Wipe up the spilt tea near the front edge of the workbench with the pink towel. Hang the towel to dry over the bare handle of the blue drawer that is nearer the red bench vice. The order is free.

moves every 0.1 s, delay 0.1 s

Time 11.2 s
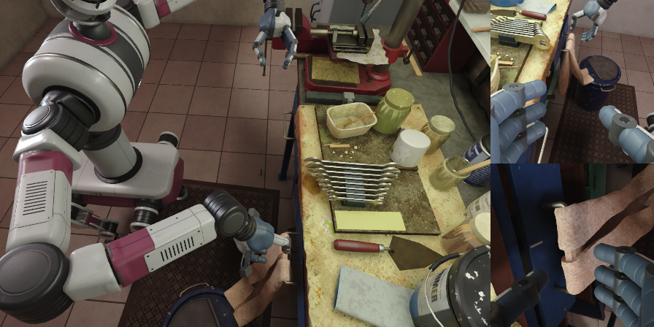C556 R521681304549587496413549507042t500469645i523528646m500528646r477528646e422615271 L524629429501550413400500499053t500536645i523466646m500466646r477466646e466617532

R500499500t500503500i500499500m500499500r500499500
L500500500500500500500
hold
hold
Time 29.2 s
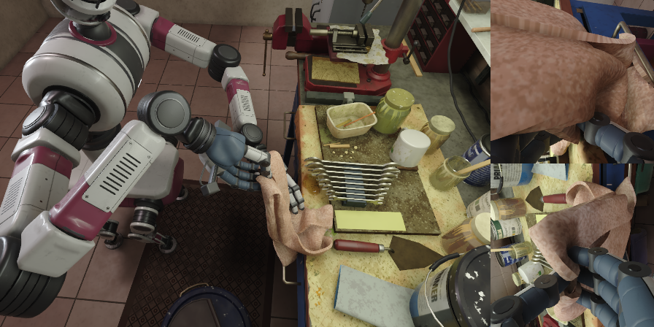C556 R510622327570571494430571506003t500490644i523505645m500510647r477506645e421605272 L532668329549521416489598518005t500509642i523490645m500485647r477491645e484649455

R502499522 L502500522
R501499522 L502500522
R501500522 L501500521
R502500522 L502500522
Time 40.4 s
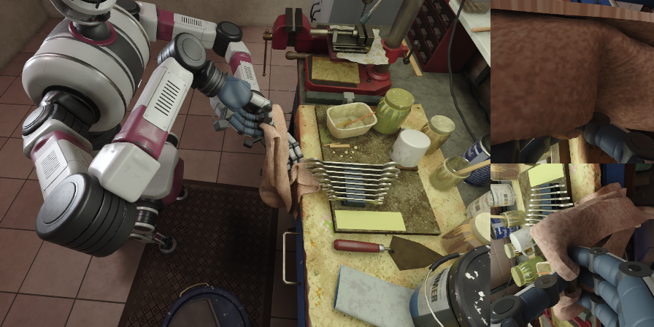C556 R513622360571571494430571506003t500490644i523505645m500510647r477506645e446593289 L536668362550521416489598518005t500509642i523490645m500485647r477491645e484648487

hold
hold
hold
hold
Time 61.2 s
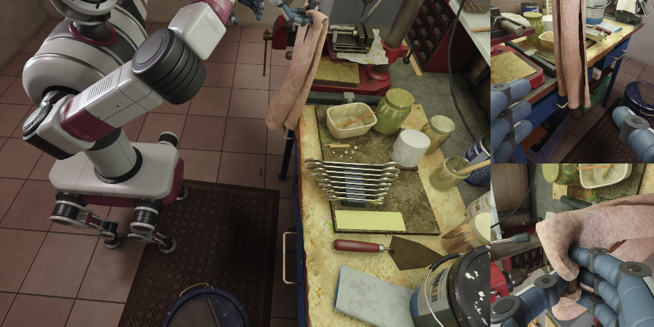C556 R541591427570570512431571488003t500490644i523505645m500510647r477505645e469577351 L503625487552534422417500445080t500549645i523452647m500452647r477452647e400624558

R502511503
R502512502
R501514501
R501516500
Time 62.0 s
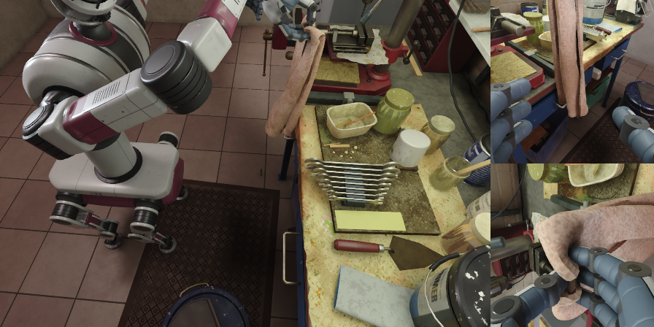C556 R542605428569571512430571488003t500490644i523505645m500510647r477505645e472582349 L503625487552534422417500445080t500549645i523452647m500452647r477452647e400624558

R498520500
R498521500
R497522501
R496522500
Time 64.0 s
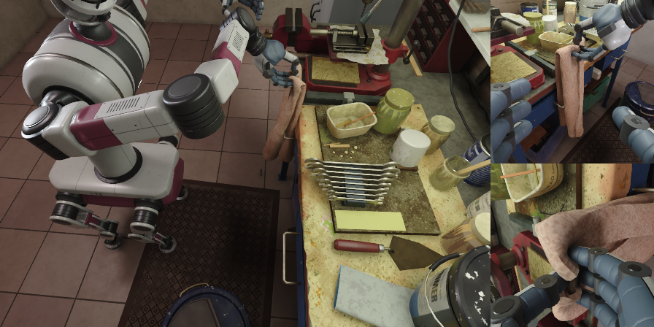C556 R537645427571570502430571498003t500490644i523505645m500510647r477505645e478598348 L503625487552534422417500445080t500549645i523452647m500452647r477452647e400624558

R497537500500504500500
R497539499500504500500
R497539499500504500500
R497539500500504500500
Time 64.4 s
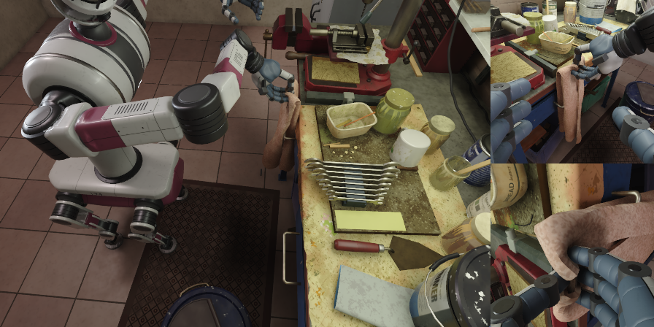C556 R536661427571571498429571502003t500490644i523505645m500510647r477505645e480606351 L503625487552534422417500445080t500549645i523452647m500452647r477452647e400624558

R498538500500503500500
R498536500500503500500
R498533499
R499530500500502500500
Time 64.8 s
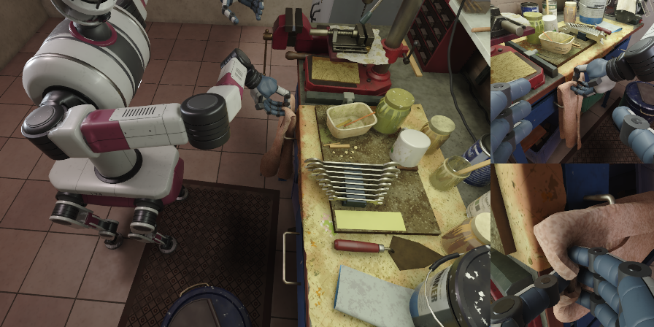C556 R535675427571571495430571505003t500490644i523505645m500510647r477505645e481612353 L503625487552534422417500445080t500549645i523452647m500452647r477452647e400624558

R500525500
R501522500
R501519500
R501517500
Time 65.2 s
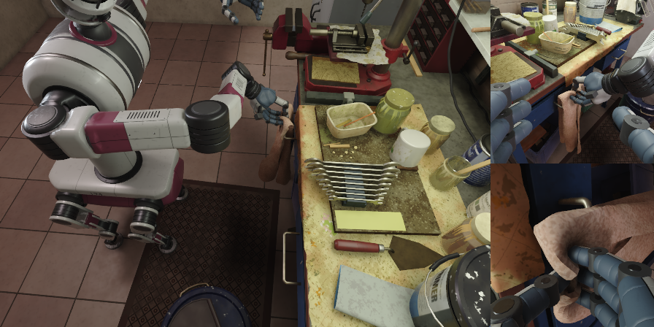C556 R536687426571571494430571506003t500490644i523505645m500510647r477505645e481620356 L503625487552534422417501445080t500549645i523452647m500452647r477452647e400624558

R500510500
hold
R501501499
hold
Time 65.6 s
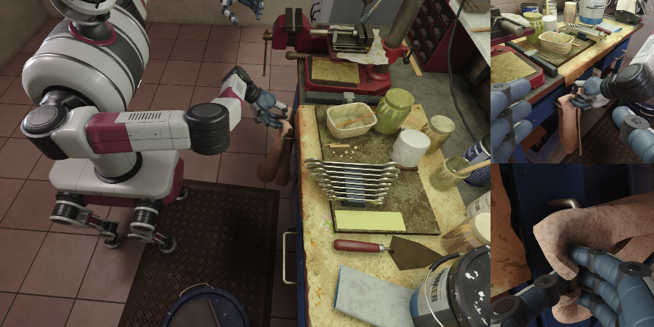C556 R535689427571570494430571506003t500490644i523505645m500510647r477505645e481622356 L503625487552534422417501445080t500549645i523452647m500452647r477452647e400624558

hold
hold
hold
hold
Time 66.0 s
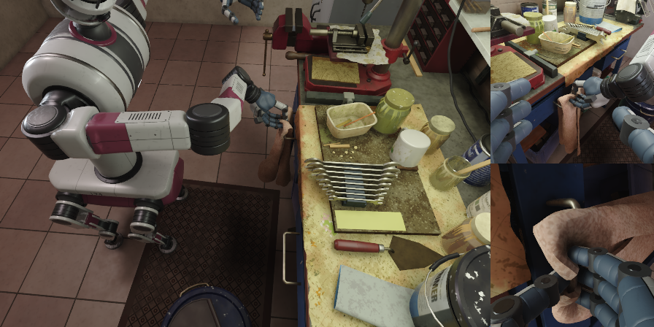C556 R535689427571571494430571506003t500490644i523505645m500510647r477505645e481622356 L503625487552534422417500445080t500549645i523452647m500452647r477452647e400624558

Rt500506497i500500499m500494498r500501500
Rt500496499i500509501m500503499r500510501
Rt500488501i500516502m500511500r500516502
Rt500486501i500517501m500513499r500517501
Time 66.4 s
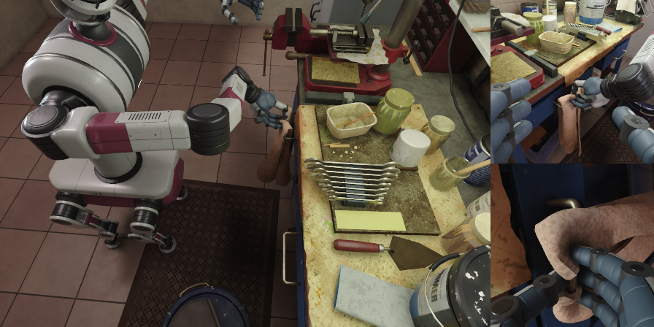C556 R535689426571571494430571506005t500488644i523509645m500511646r477509645e481622356 L503625487552534422417500445080t500549645i523452647m500452647r477452647e400624558

R501501500t500486501i500515501m500513500r500515501
Rt500493500i500510500r500511500
Rt500497500i500504500m500502500r500506500
Rt500498500m500501500r500501500
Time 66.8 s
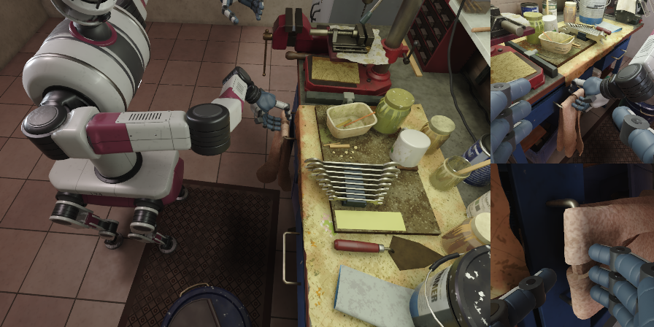C556 R536689426571571494430571506032t500475645i523526646m500524646r477526646e481622356 L503625487552534422417500445080t500549645i523452647m500452647r477452647e400624558

R496494500i500499500
R491486499t500497500i500501500m500502500r500499500
R488480499
R487480498t500497500i500502500m500503500r500502500
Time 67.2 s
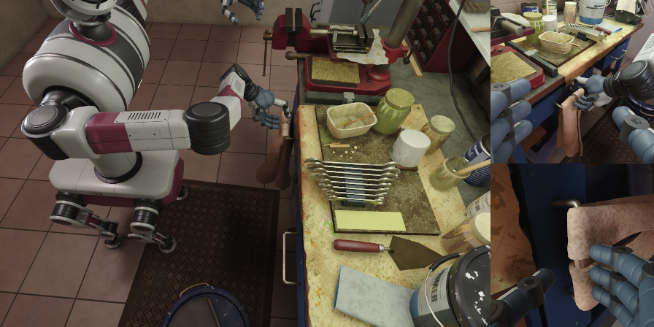C556 R533685426571570494430571506035t500473645i523526646m500525646r477526646e481620355 L503625487552534422417501445080t500549645i523452647m500452647r477452647e400624558

R484477497t500497500i500502500m500503500r500503500 L500500500500500501500
R480474496t500497500i500502500m500503500
R475469495t500496500i500504500m500504500r500504500
R470467494t500497500i500503500m500502500r500502500
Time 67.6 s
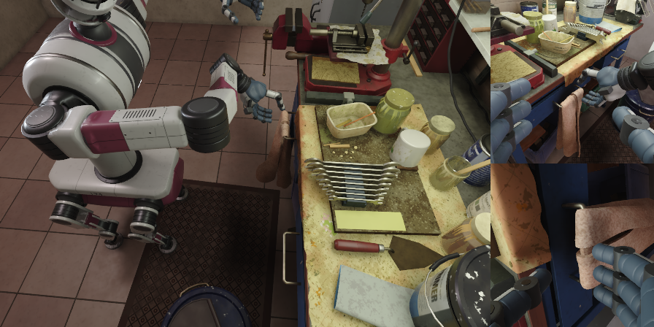C556 R526675425571570495430571506041t500470645i523528646m500529646r477528646e481614352 L503625487552534422417500445080t500549645i523452647m500452647r477452647e400624558

R469464493t500495500i500505500m500504500r500505500
R468464493t500497500i500502500m500502500r500502500
R468464493t500495500i500505500m500505500r500505500
R469465493t500496500r500504500
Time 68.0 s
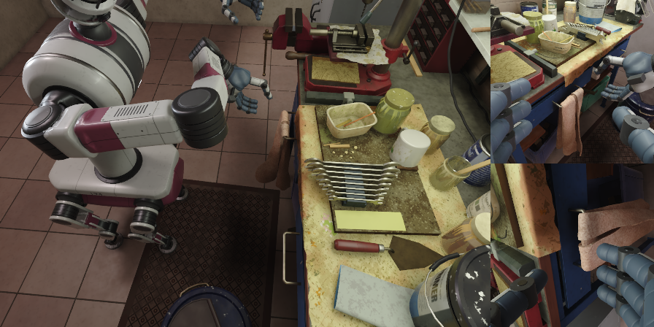C556 R512660422571570495430571506048t500466645i523532646m500532646r477532646e479604348 L503625487552534422417500445080t500549645i523452647m500452647r477452647e400624558

R479476495m500504500
R492490498
hold
hold
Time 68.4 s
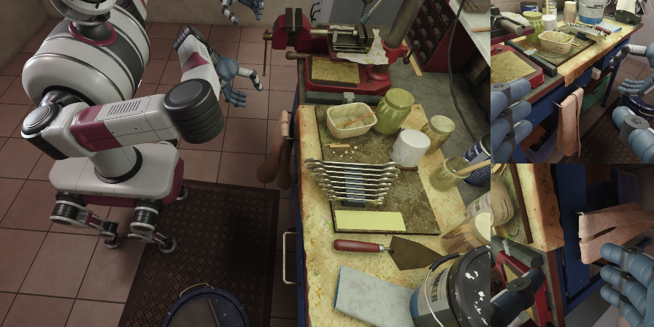C556 R505652420571571495430571506055t500463645i523535646m500536646r477535646e478598346 L503625487552534422417500445080t500549645i523452647m500452647r477452647e400624558

hold
hold
hold
hold
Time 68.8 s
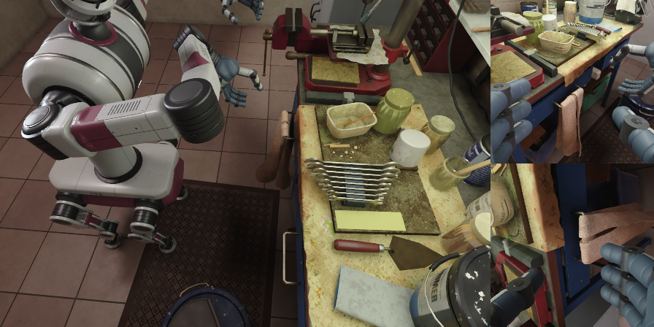C556 R505652420571571494430571506055t500463645i523535646m500536646r477536646e478598346 L503625487552534422417500445080t500549645i523452647m500452647r477452647e400624558

hold
hold
hold
hold
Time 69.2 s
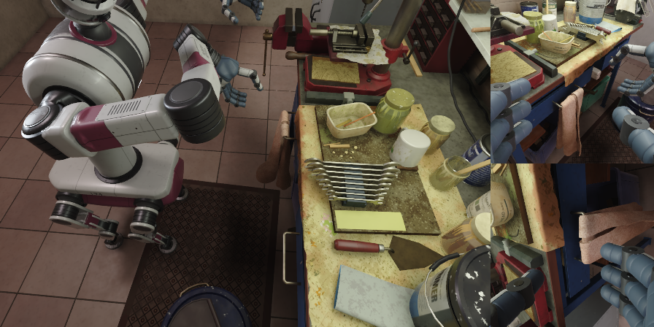C556 R505652420571571494430571506055t500463645i523535646m500536646r477536646e478598346 L503625487552534422417500445080t500549645i523452647m500452647r477452647e400624558

hold
hold
hold
hold
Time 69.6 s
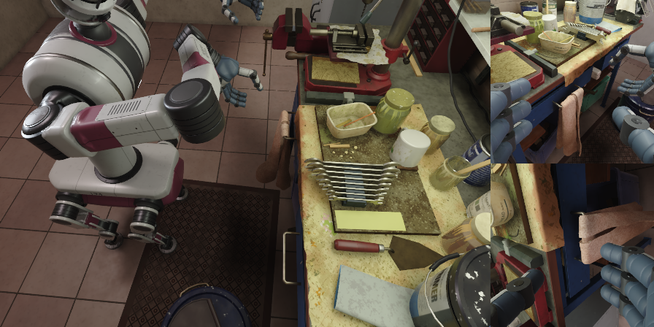C556 R505652420571571494430571506055t500463645i523535646m500536646r477536646e478598346 L503625487552534422417500445080t500549645i523452647m500452647r477452647e400624558

hold
hold
hold
hold
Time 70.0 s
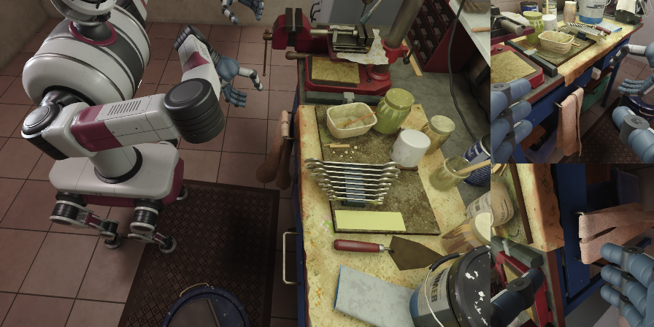C556 R505652420571571494430571506055t500463645i523535646m500536646r477536646e478598346 L503625487552534422417500445080t500549645i523452647m500452647r477452647e400624558

hold
hold
hold
hold
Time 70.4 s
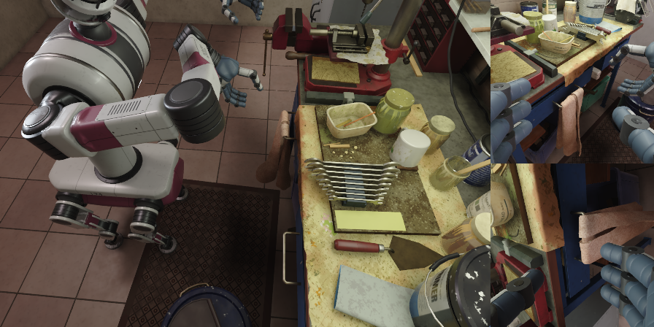C556 R505652420571571494430571506055t500463645i523535646m500536646r477536646e478598346 L503625487552534422417500445080t500549645i523452647m500452647r477452647e400624558

done
